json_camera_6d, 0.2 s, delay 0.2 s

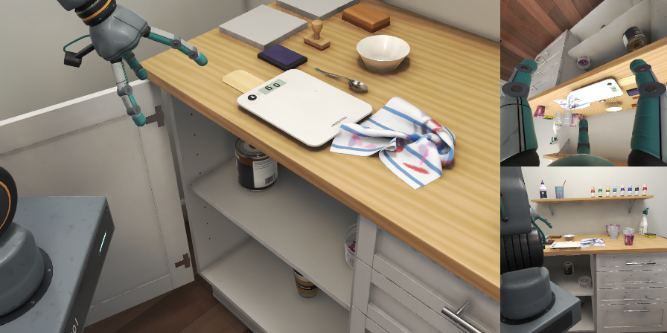R -153 -141 1003, 50 63 59, 33 -78 54, 142, tips 0 -82 147, 71 41 147, -71 41 147. Camera 1042, -5 -77 -64
{"arm": {"position": [-0.153, -0.141, 1.003], "rotation": [-0.799, 0.077, 0.596, 0.328, -0.775, 0.540], "gripper": 0.142, "thumb": [0.000, -0.082, 0.147], "index": [0.071, 0.041, 0.147], "middle": [-0.071, 0.041, 0.147]}}

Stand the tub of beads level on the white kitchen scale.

{"arm": {"position": [-0.150, -0.108, 1.031], "rotation": [-0.799, 0.077, 0.596, 0.328, -0.775, 0.540], "gripper": 0.142, "thumb": [0.000, -0.082, 0.147], "index": [0.071, 0.041, 0.147], "middle": [-0.071, 0.041, 0.147]}}
